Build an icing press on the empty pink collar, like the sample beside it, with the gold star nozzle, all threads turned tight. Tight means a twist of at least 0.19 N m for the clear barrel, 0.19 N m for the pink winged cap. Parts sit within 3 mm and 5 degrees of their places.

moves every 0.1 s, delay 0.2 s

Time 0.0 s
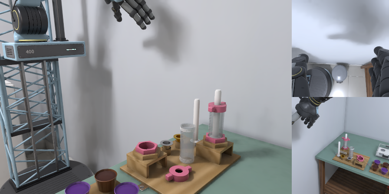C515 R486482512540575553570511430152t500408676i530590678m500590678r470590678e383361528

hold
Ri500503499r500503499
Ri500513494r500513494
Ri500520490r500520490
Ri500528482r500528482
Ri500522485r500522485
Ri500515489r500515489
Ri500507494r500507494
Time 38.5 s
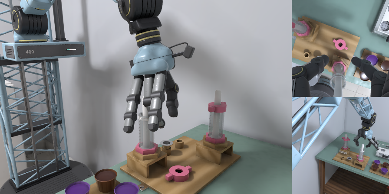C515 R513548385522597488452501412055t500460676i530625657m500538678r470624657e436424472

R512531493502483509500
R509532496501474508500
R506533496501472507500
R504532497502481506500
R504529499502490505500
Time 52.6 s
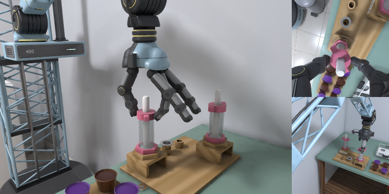C515 R500548392500600500586500450046t500464676i530624657m500534678r470624657e435425470

R499500500500511500500i500492506r500492506
R500500501500525500500t500521494i500492506m500470490r500492506
R500500501500537500500i500492506r500492506
R499500501500545500500i500492505r500492505
R499500500500548500500i500492505r500492505
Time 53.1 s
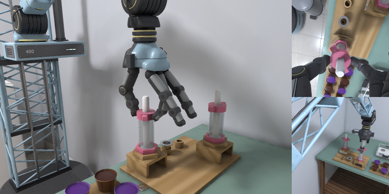C515 R500548392500600500581500441043t500465675i530616664m500532677r470616664e436425471

R500499500500549500500i500492505r500492505
R500499501500549500500i500492505r500492505
R500500500500549500500i500492505r500493504
R500500500500548500500
R500500500500548500500
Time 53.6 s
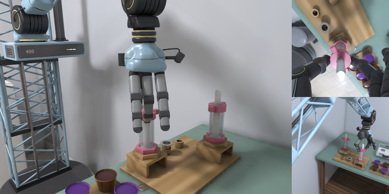C515 R500548392500600500512500401043t500466675i530605671m500532677r470604672e442426477

R500500501500548500500
R500500501500547501500
R500500500500546501500
R501500500500546500500
R500500500499543500500
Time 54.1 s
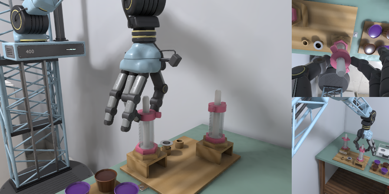C515 R500549393500600500426500433043t500466675i530598675m500532677r470599675e448428483

R500500500500537500500
R500500500500531500500
R500500499500526500500e508507507
R500500500500523500500
R501500500500520500500
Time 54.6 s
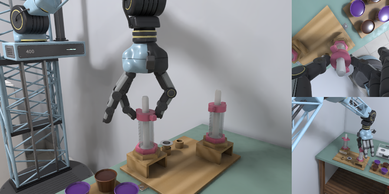C515 R501549393500600500400500498043t500466675i530598675m500532677r470599675e453431487

R500500499500519500500
R500500499499519500500
R500500500499520500500
R500500500500519500500
R500500499500516500500
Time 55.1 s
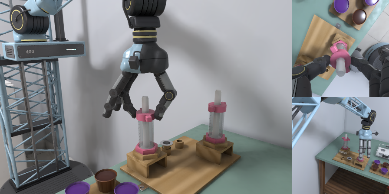C515 R501549393500600500406500535043t500466675i530598675m500532677r470599675e456434490

R500500499500511500500
R500499500500508500500
R500500500500507499500
R500500500500498500500
hold
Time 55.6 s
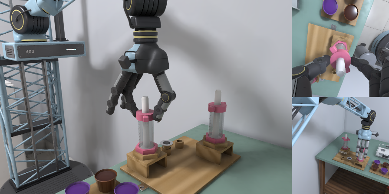C515 R501549393499600500417499556043t500466675i530598675m500532677r470599675e457436491

hold
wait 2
Rt500510498m500484496
Rt500499500m500499500
Rm500501500
hold
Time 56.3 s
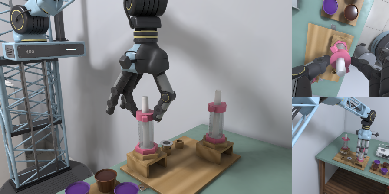C515 R501549393499600500416499555044t500465675i530598675m500533678r470599675e457436490

Rt500499500
Rm500500499
Rt500495500m500504500
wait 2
Ri500511494r500511494
R499493504499496499500t500497500i500515491m500503500r500516490
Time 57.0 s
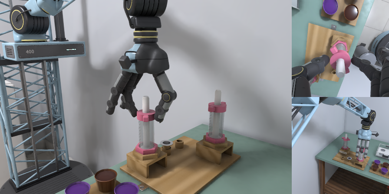C515 R501549393499600500416499555054t500460675i530598675m500538678r470599675e457436490

R497481510497488497500t500494500i500515491m500507500r500519487
R494471517494481496500t500490500i500511492m500510500r500515488e494458527
R489469522491477495500t500488500i500510492m500511500r500511491e490450534
R487471524490474495500t500487500i500509493m500512500r500507494e483446533
R482472524489474496500t500487500i500508493m500512500
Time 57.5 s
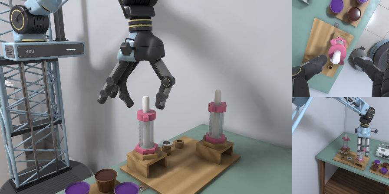C515 R499541397504600494407506537068t500453675i530615665m500545678r470619662e455426496

R478474523489475497500t500487500m500512500
R476476523488478497500t500488500m500512500r500501499
R472475524488484495500m500508500e468454529
R468475524490490495500e472461533
R470481522493496496500e475470526
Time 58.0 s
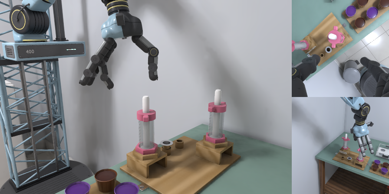C515 R491529408517597480401516496100t500437676i530624657m500561678r470624657e441398510

R479488517e480479515
R489495509e490490507
Re498498502
R501501500500500500500
hold
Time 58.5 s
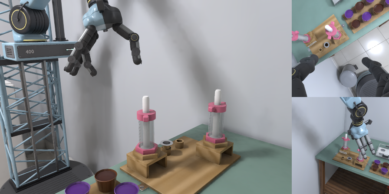C515 R478520417526592472404522485109t500433676i530624657m500565678r470624657e429383521

hold
R509508490501501500500
R518518480502502501500t500505500m500498500
R525525473507503505500t500509500m500494500e534537476
R526524473512504508500t500512500m500491500e533544468
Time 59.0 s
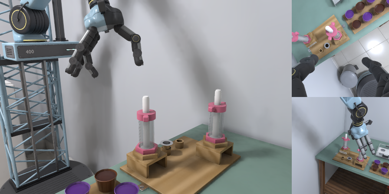C515 R481522415525593472403522486109t500433676i530624657m500565678r470624657e430384519

R524522473514504510500t500510500m500489500e527547460
R522520474513503510500m500489500e519545457
R521517476512502510500t500504500m500489500e513545456
R521516478511503509500t500504500m500488500e508546456
R520516478508503506500t500506500m500490500e507544462
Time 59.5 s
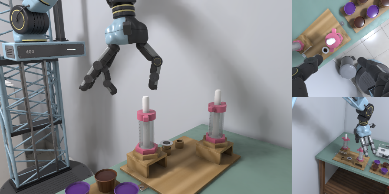C515 R492533403510599489401509495086t500445676i530624657m500554678r470624657e445406503

R518516478504502502500t500508500m500495500
R512510487t500505500m500499500
R506504495t500505500i500498502m500492499r500499502
Rt500501500i500501500m500499500r500501500
Rt500503500m500499500
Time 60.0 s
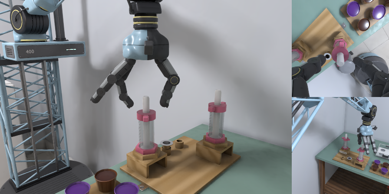C515 R501541393499600501400499499067t500452676i530624657m500542678r470624657e450427486

R499501500t500504500i500500499m500497500r500499500
R499507500t500501500m500501500r500499500
R498515500t500503500
R498518500r500505496
R499514500t500501500m500499500r500505495
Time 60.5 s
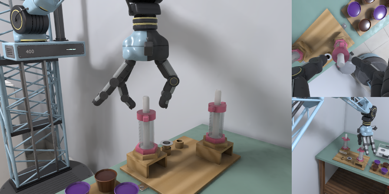C515 R501542393500600500400500499060t500455676i530620661m500539678r470620661e450427486

R500507500t500504500m500495500
R500504500t500507500m500491500
Rt500510500m500489500
Rt500512500m500496500
Rt500501500
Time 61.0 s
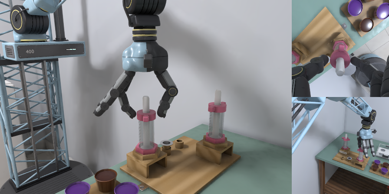C515 R501548393500600500400500499051t500460676i530619662m500534678r470620661e451430485

Rt500506498i500503497m500487496r500503498
R500500499500501500500t500512496i500499500m500474492r500499501
R500500499500504500500t500518494i500496503m500469489r500495504
R500499500500506500500i500495504r500491507
R500499500500508500500t500521494i500496503m500469489r500491507
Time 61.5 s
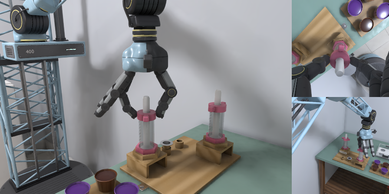C515 R501548393500600500400500500044t500464676i530616665m500531677r470620661e451430485

R500499500500509500500t500520494i500498502r500493505
R500499500500507500500i500498501r500495503
R500499500500505500500i500498501
R500499500500504500500r500497502
R500499500500504500500i500502499r500494503
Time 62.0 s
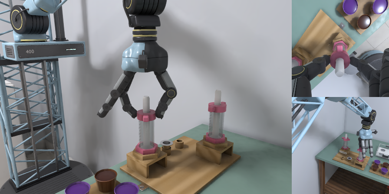C515 R501548393500600500401500511043t500464675i530609669m500531677r470609669e451430486

R500500500500499500500
hold
Rr500495502
Rr500495503
Rr500494503
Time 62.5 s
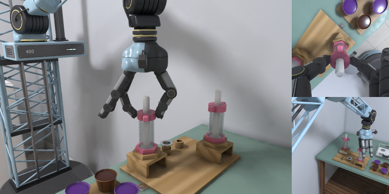C515 R501548393500600500401500512043t500464675i530607671m500531677r470602673e452431485

Rt500514496i500501499m500478493r500497501
Rt500504499i500501500m500493499r500501499
Rt500499500m500500501r500504498
Ri500501499m500501500
Rt500499500
Rt500499500i500498501m500500499
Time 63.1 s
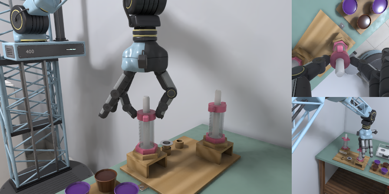C515 R501548393500600500401500512046t500463675i530606671m500533678r470598675e452431486

Rt500497500m500502499
Rt500495500i500498502m500504500
Rt500496500i500498501
Rt500498500i500504498m500503500r500506497
R499497502499500499500t500499500i500513491m500503500r500515491
R496489508494499495500t500496500i500517488m500506500r500516490e499474520
R493480514489497491500t500492500m500509500r500515490e494454533
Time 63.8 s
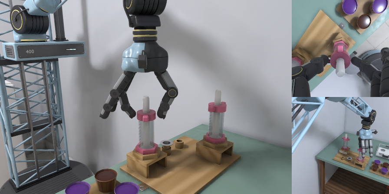C515 R501548393500600500401500512055t500459675i530604673m500537678r470600674e452431486

R490475520486496489500t500489500i500509492m500511500r500512491e487444537
R488477521485496489500t500488500i500505496m500512500r500508493e483447536
R487480520485496489500t500487500i500505496m500512500r500505495e481452534
R484477522487495492500t500487500i500505496m500512500r500503497e478456530
R479472525491493497500t500487500m500512500e472458524
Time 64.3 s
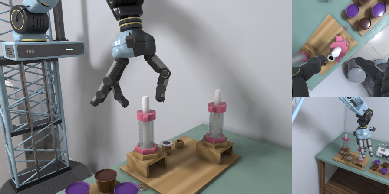C515 R498540399516597483402517506076t500450675i530620661m500549678r470622660e447409500

R474470526496493501500t500490500m500509500e469461521
R472470527498493502500e469464520
R473474524499493502500r500505496e473470520
R476480520499495502500e478477517
R483488513500497502500r500503497
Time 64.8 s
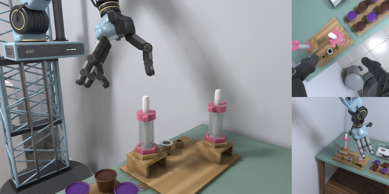C515 R486526412525592471403524492107t500434676i530624657m500564678r470621660e431388512

R492495506
hold
R501500500
hold
hold
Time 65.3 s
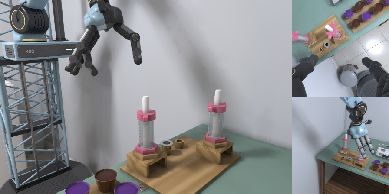C515 R479520418525593472403522486109t500433676i530625657m500565678r470625657e424381517

hold
hold
hold
hold
hold
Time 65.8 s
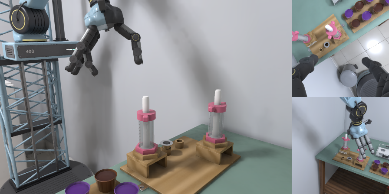C515 R479520418525593472403521486109t500433676i530625657m500565678r470625657e425381517

hold
hold
hold
hold
hold
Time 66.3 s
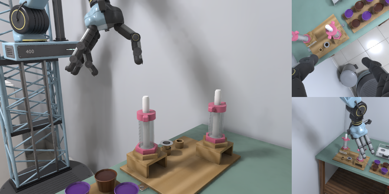C515 R479520418525593472403521486109t500433676i530625657m500565678r470625657e425381517

done
